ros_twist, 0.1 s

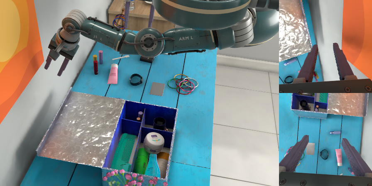R 344 -74 357, 1 42 -91, 100 0 1, 80. L 569 216 328, 44 -12 -89, 90 0 44, 36. Camera 134 1084 1041, 12 -75 -65, -98 -19 4

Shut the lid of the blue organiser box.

right_twist: {linear: {x: -0.001, y: -0.001, z: -0.078}, angular: {x: 0.00, y: 0.00, z: 0.00}}
right_gripper: {position: 0.080}
left_twist: {linear: {x: 0.000, y: -0.001, z: -0.075}, angular: {x: 0.00, y: 0.00, z: 0.00}}
left_gripper: {position: 0.036}
